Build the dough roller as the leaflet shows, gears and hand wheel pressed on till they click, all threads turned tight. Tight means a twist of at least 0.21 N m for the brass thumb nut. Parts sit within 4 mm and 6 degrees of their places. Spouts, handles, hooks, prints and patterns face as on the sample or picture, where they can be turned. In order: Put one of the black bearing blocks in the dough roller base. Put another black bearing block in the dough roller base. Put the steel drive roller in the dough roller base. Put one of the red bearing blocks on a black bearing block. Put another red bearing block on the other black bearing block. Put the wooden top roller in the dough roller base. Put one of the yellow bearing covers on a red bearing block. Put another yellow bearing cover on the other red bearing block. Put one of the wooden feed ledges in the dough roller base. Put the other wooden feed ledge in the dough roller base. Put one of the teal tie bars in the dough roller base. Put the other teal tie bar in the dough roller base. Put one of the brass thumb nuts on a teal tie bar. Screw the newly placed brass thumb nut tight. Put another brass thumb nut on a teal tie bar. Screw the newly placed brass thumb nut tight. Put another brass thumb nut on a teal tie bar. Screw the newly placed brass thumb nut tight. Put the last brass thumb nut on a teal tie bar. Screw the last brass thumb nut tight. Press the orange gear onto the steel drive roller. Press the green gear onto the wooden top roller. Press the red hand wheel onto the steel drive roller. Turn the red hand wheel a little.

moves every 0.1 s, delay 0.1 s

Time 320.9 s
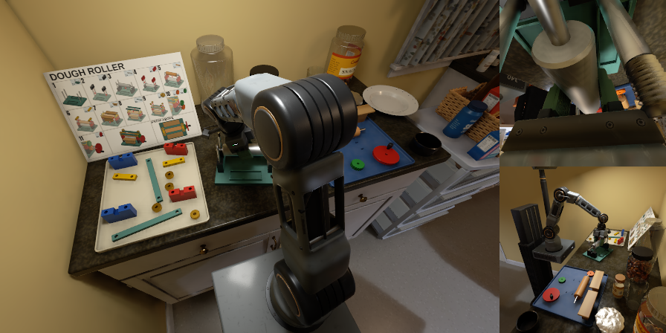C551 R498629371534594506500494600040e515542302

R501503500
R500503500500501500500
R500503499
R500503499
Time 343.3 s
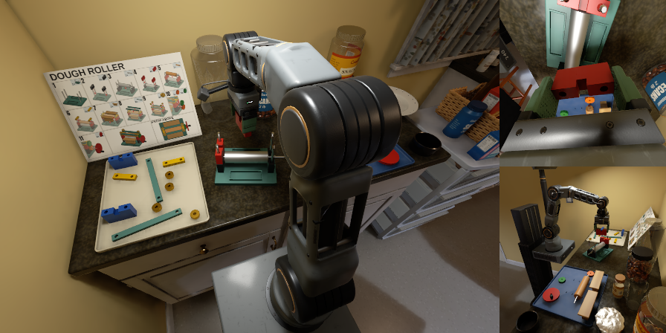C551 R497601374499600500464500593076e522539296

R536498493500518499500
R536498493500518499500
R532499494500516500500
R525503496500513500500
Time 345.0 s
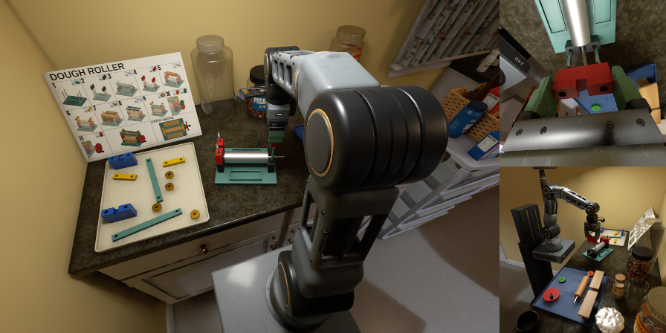C551 R518607370500600500501500600076e528537289

R500506500
R500506500
R500505500
R500505500
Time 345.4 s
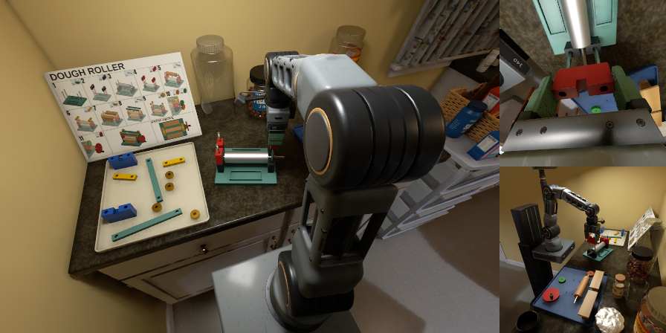C551 R518610370500600500501500600076e528537290

R500505500
hold
hold
hold
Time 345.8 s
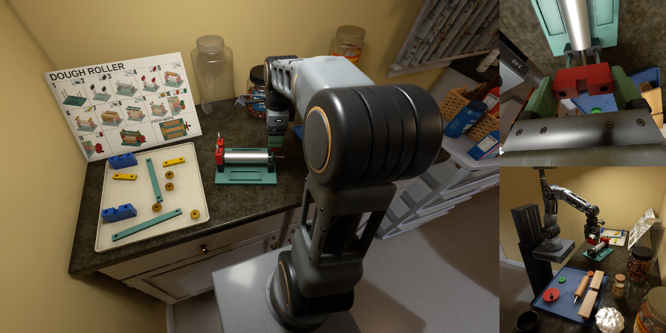C551 R518611370500600500501500600076e527537291

R500505500
R500512500
R500520500
R500525500
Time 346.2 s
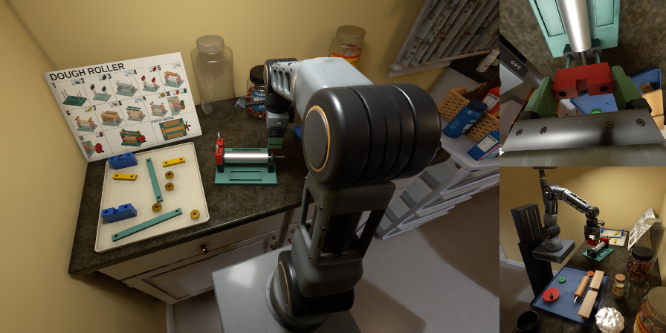C551 R518614371500600500501500600076e527537291

R500524500
R500520499
R499515499
R499511500
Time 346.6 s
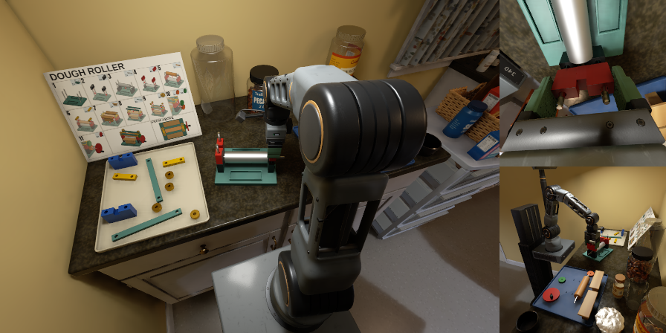C551 R517625370500600500501500600076e527538295

R500506500
R500502500
hold
R500500500500500500500
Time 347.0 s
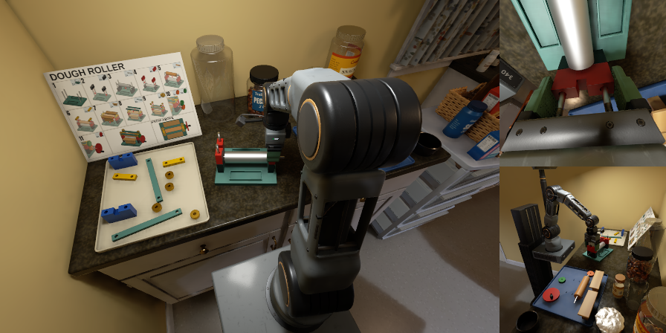C551 R517627371500600500501500600076e527539296

R500501500500500500510
hold
hold
hold
hold
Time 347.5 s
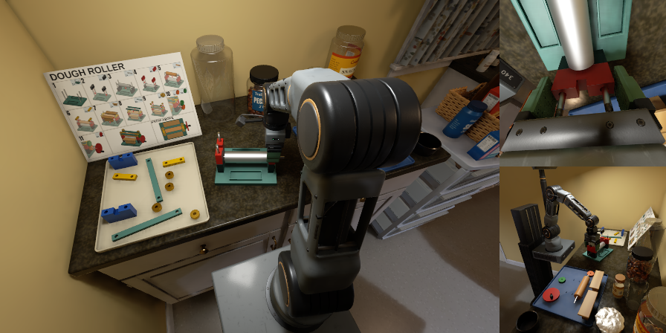C551 R517627370500600500501500600085e527539296

hold
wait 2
R500492500
R500483500
R502471501
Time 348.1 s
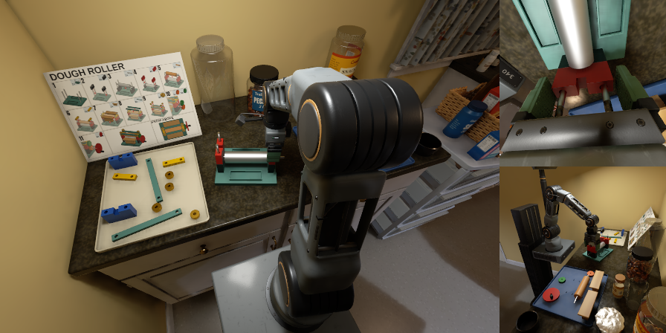C551 R517624370500600500501500600086e527538295

R507464504500499500500
R521467511500497500500
R536476518500495500463
R544485523500494500500
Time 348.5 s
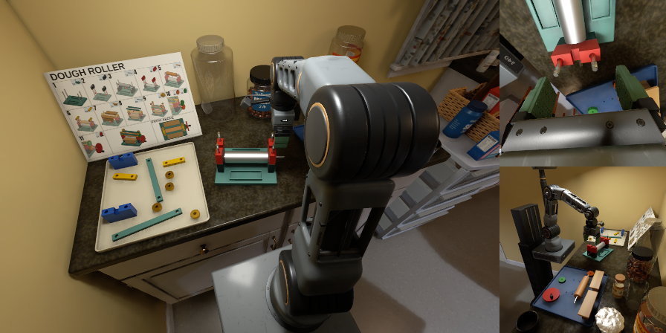C551 R524611374500600501498499600086e528537292

R546490524500494500500
R547494524500494500500
R548497524500494500500
R547500524500494499500
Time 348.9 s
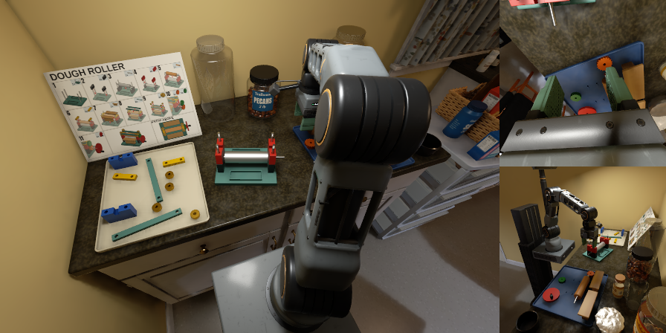C551 R543607384500600500489500599057e533540300

R547501524500494499500
R546505523500494500500
R546511523500494500500
R543519522500494499500
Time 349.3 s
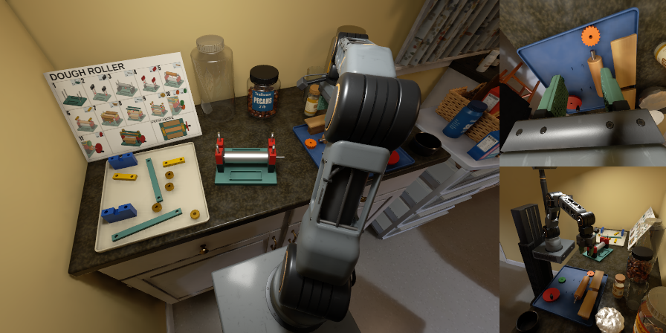C551 R564608394499600500480500598049e540546312

R540527521501495499500
R536534518501496500500
R532538516501496500500
R527539514500496500500
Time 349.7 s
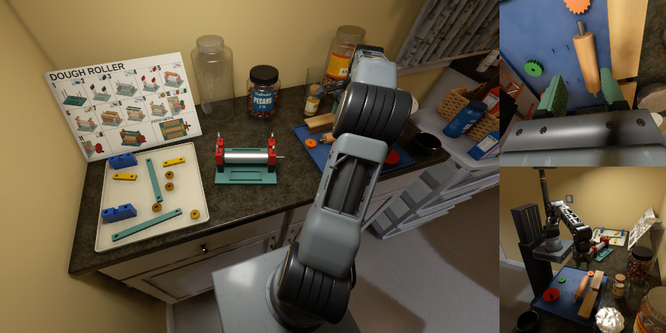C551 R580620402500600500472500596049e549556323

R522535512500497499500
R513527508
R505518503
R501509501
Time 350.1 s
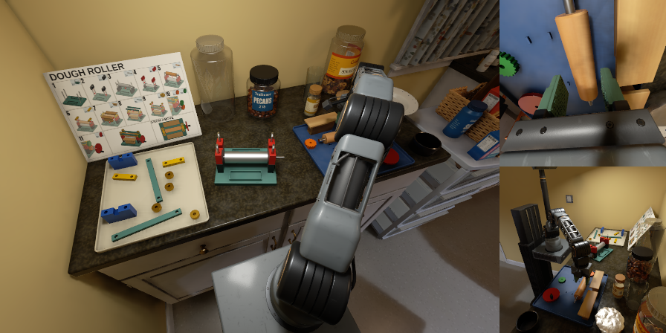C551 R588633407500600500469500595049e555567331

hold
R500501500
hold
hold
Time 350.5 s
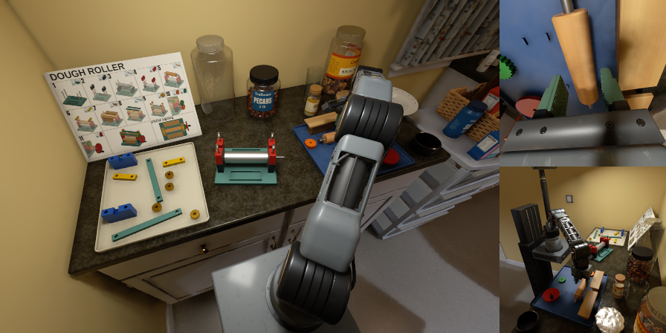C551 R589635407500600500469500595049e555567331

R499505499
R498511498
R498518499
R498523500
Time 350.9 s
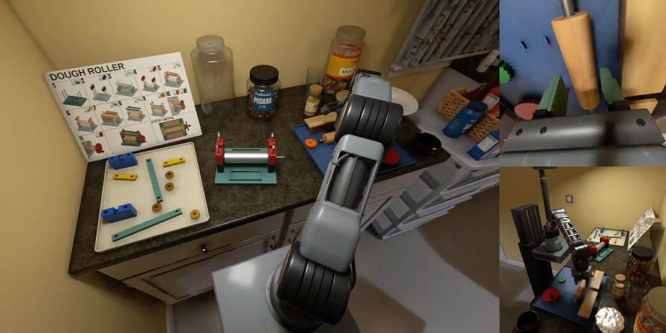C551 R588638406501600500469500595049e555567331

R499521500
R500515500
R500507499
hold
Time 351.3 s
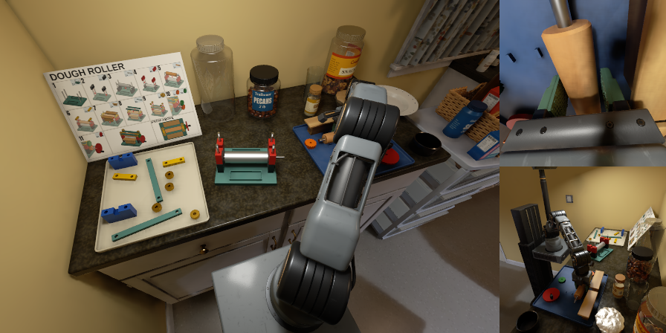C551 R588646406500600500469500595049e556570333

hold
R500499500500500501460
R500500500500499501460
R500500500500500500460
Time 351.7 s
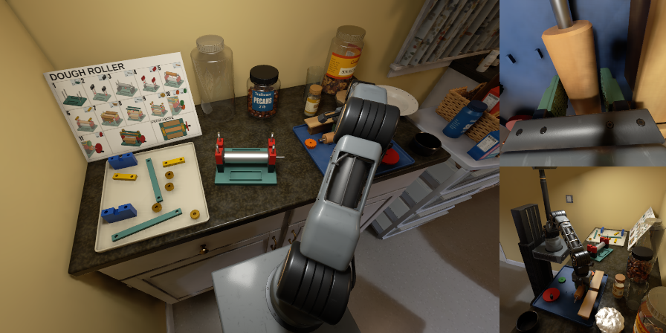C551 R588646406500600500469500595049e556570333

hold
hold
hold
hold
hold
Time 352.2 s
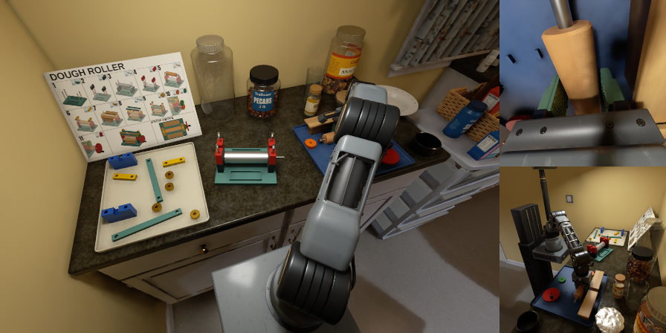C551 R588646406500600500469500595049e556570333

R500500500500500500460
R501500500500500500490
R501500500500500500490
R500500500500500500490
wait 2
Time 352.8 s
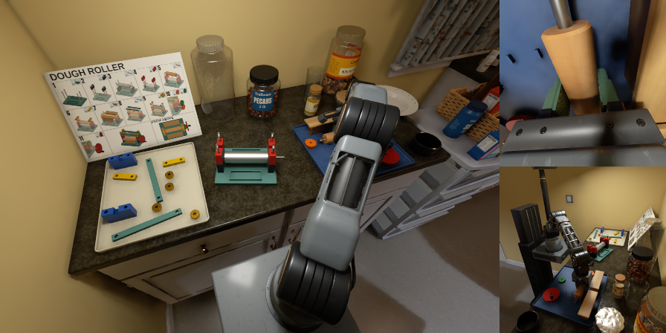C551 R588646406500600500469500595039e556570333

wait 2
R500492500
R500483500
R497468499
R491458497
R480454493500502500500
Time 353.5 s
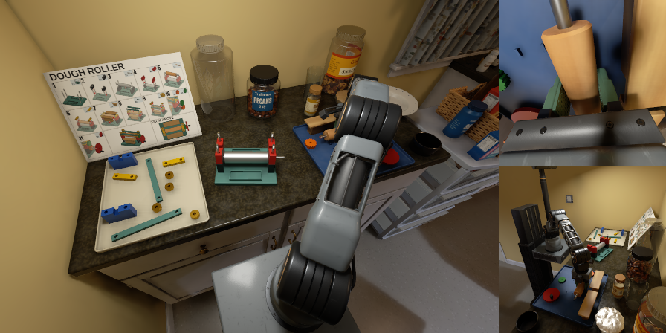C551 R587639406500600500469500595039e555567331

R471456489500503500500
R466457487500503500500
R465458486500503500500
R462462485500504500500
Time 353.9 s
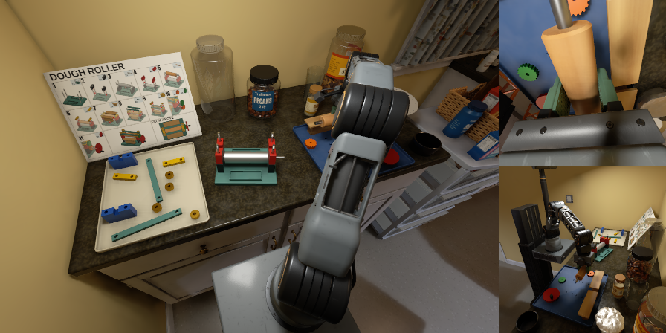C551 R576621402500600500472500596039e548556323

R458468484500504500500
R454477482499505501500
R451484481499505501500
R449492481500505500500
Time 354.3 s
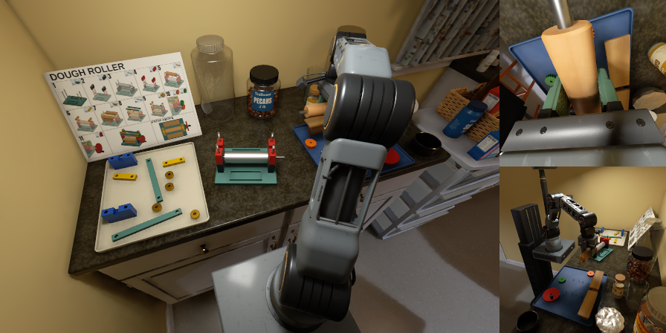C551 R559607395500600501479500598039e539547313

R448497480500505500500
R448499480499505500500
R448499480500505500500
R448500480500505501500
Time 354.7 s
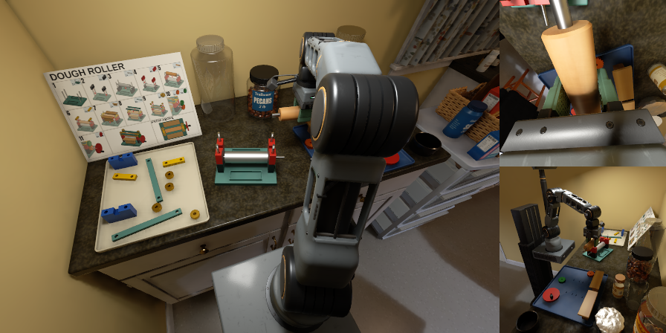C551 R537605386501600500486500599039e532541303

R448500480500505501500
R448499481500505500500
R448500480499505500500
R449502480499505501500
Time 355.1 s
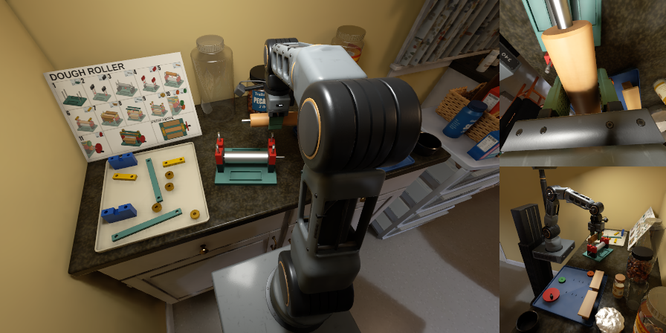C551 R515605378501600501494499600039e526538296

R454507482500505501500
R470518489
R488527496
R498526500
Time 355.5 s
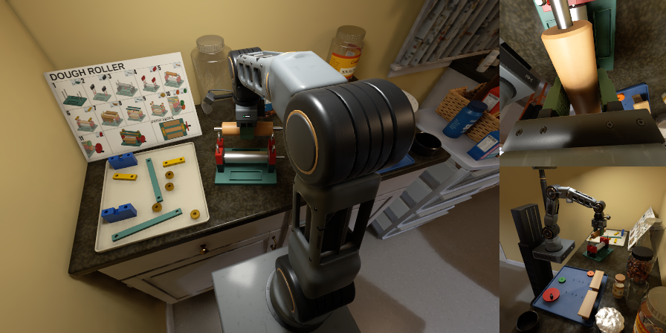C551 R497609370500600501500499600039e523538293

R500518500500501500500
R500509500
R500502501500500500500
hold
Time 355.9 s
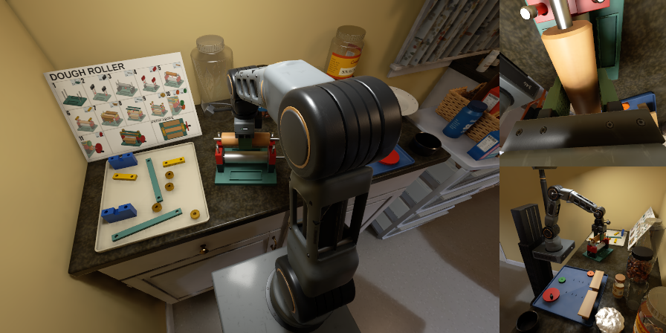C551 R496618370500600500501500600039e522539296

hold
hold
R500501500
R500503500
R500504499
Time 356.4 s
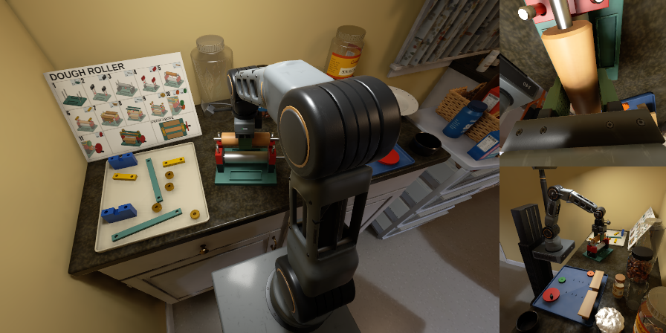C551 R496618370500600500500500600039e522539296

R500504499
R500504500500500501500
R500504500
R501504500
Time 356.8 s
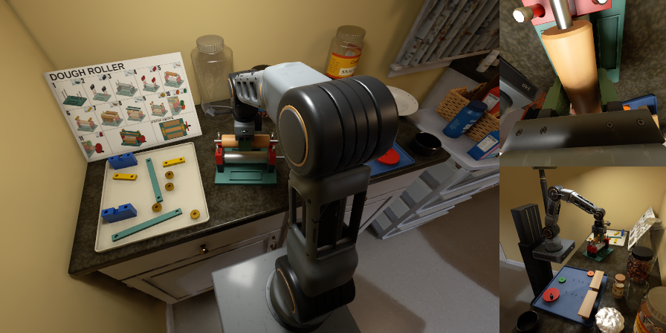C551 R496620370499600500500500600039e522539296

R500503500
R500503500
R500503500
hold
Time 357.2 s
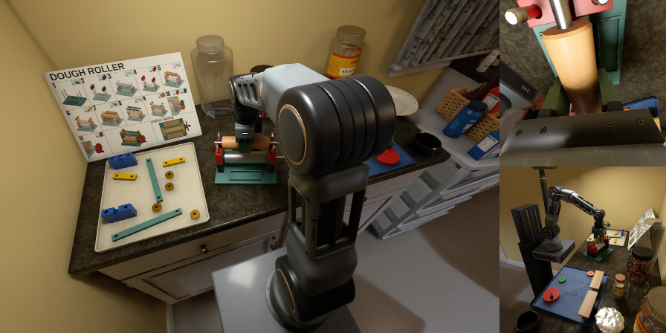C551 R496622370499600500500500600039e522539297

R500500500
hold
hold
R500504500
R500508500
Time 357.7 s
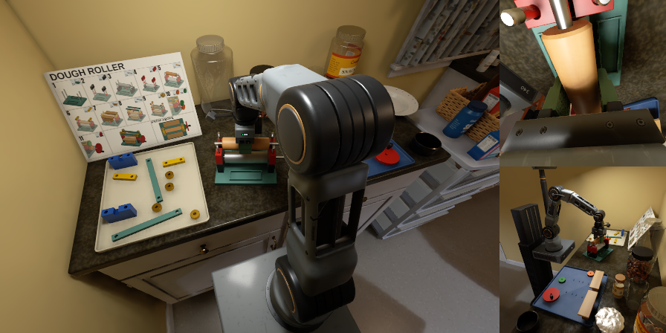C551 R496623370499600500500500600039e522539297

R500510499
R501509499
R501506500
hold
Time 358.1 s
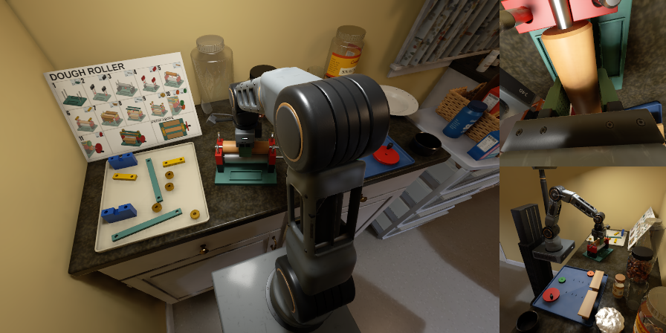C551 R496627370499600500501500600039e521540299

R500499500
hold
R500500500500500500513
hold
hold
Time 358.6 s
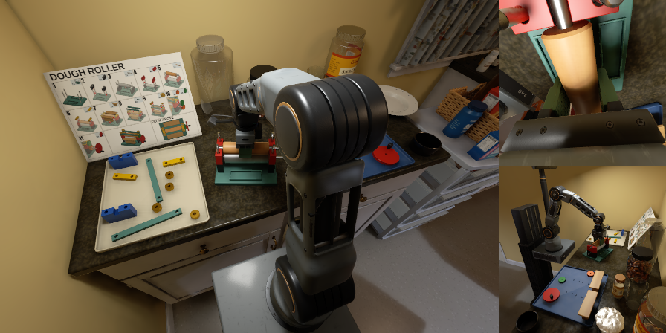C551 R496628370499600500500500600039e521540299

hold
hold
hold
hold
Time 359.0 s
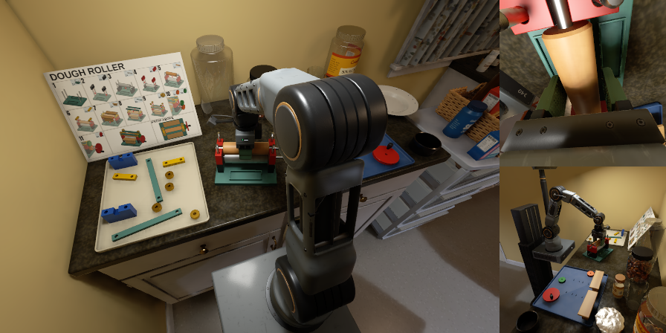C551 R496628370499600500500500600052e521540299

hold
R500492500
R499483500500501500500
R495472500500503500500
R490466501500505500500
